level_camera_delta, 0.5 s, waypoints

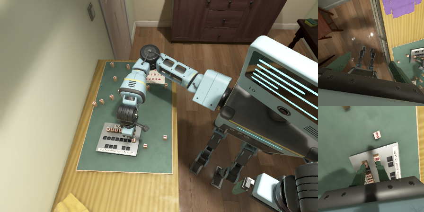R -140 865 384, -1 100 -1, -19 -1 -98, 31. L 251 504 34, 0 100 0, -84 0 53, 110. Base. Camera 949, 0 84 54, 100 0 0

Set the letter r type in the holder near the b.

R471497668499563499500 L500499501500500500500 B500500500
